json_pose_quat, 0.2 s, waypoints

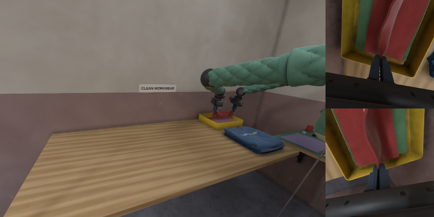R 925 -341 137, 19 0 -98, 98 0 19, 3. L 938 -103 144, 18 -7 -98, -98 0 -18, 4. Base. Camera -80 924 531, 87 -40 -28, -40 -91 7
{"right": {"position": [0.925, -0.341, 0.137], "rotation": [0.067, 0.705, 0.703, 0.067], "gripper": 0.003}, "left": {"position": [0.938, -0.103, 0.144], "rotation": [0.039, -0.702, 0.706, -0.089], "gripper": 0.004}, "base": [0.000, 0.000, 0.000]}

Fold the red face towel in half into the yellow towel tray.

{"right": {"position": [0.914, -0.341, 0.126], "rotation": [0.064, 0.705, 0.703, 0.064], "gripper": 0.001}, "left": {"position": [0.927, -0.102, 0.133], "rotation": [0.035, -0.702, 0.706, -0.087], "gripper": 0.002}}
